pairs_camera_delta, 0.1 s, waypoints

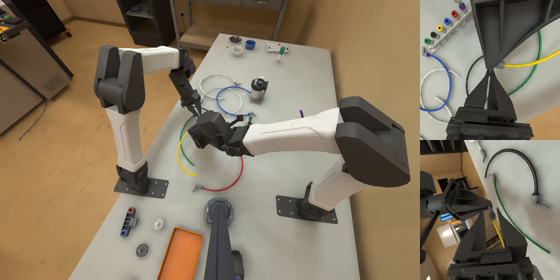R -21 -75 626, -51 -29 81, 40 75 52, 28. L -37 -91 648, 41 72 56, -87 49 0, 5. Camera 599, -1 -53 -85

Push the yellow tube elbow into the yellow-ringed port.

R: position x=-2 y=-1 z=+3 rotation rx=-0.1 ry=+0.3 rz=+0.0 | L: position x=+0 y=-1 z=+0 rotation rx=+0.1 ry=+0.1 rz=+0.0 grip=-5
